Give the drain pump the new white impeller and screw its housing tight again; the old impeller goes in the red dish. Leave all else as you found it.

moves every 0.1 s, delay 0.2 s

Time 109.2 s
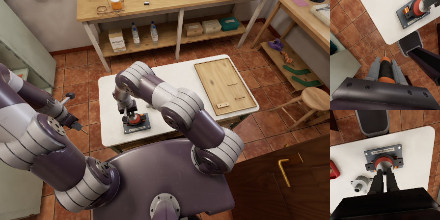C563 R449706347501600500403501476014e480591322 L395668313500600500589500454030e414547292 E487563

R502507500
R502510501
R502511502
R503511502
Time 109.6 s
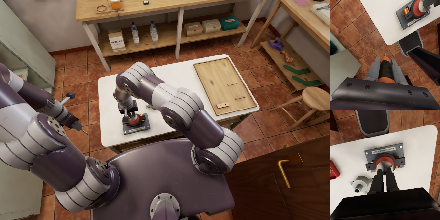C563 R449708347501600500403501476014e479592321 L395668313500600500589500453030e413547291 E487563

R502508501
R502506500
R502506500
hold
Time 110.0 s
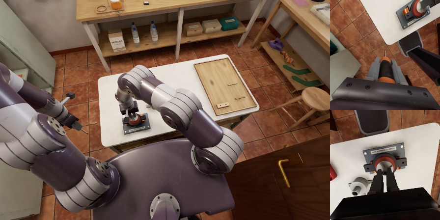C563 R449712348500600500403500476014e479596323 L395668313500600500589500454030e413547291 E487563

R502505500
hold
hold
R502507500
R502511500
